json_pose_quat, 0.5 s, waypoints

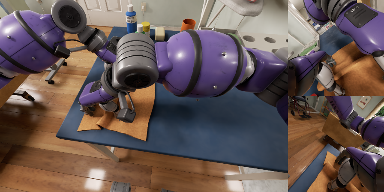R 345 149 17, 1 0 -100, 2 100 0, 65, tips 15 7 125, 20 87 126, 4 87 125, -12 89 122. L 474 120 17, 0 0 -100, 2 100 0, 79, tips 15 -2 125, 21 -97 125, 4 -95 125, -13 -95 122. Base. Head 8 56. Camera 197 9 355, 55 8 -83, 14 -99 0
{"right": {"position": [0.345, 0.149, 0.017], "rotation": [0.003, 0.009, 1.000, 0.002], "gripper": 0.065, "thumb": [0.015, 0.007, 0.125], "index": [0.020, 0.087, 0.126], "middle": [0.004, 0.087, 0.125], "ring": [-0.012, 0.089, 0.122]}, "left": {"position": [0.474, 0.120, 0.017], "rotation": [0.002, 0.009, 1.000, -0.001], "gripper": 0.079, "thumb": [0.015, -0.002, 0.125], "index": [0.021, -0.097, 0.125], "middle": [0.004, -0.095, 0.125], "ring": [-0.013, -0.095, 0.122]}, "base": [0.000, 0.000, 0.000], "head": [0.138, 0.978]}

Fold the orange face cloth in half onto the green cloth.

{"right": {"position": [0.345, 0.150, 0.015], "rotation": [0.002, 0.009, 1.000, 0.000], "gripper": 0.096, "thumb": [0.015, -0.012, 0.122], "index": [0.020, 0.109, 0.122], "middle": [0.004, 0.105, 0.124], "ring": [-0.012, 0.100, 0.122]}, "left": {"position": [0.474, 0.121, 0.013], "rotation": [-0.001, 0.010, 1.000, -0.002], "gripper": 0.095, "thumb": [0.015, 0.009, 0.124], "index": [0.021, -0.103, 0.125], "middle": [0.004, -0.109, 0.124], "ring": [-0.013, -0.102, 0.122]}, "head": [0.138, 0.975]}
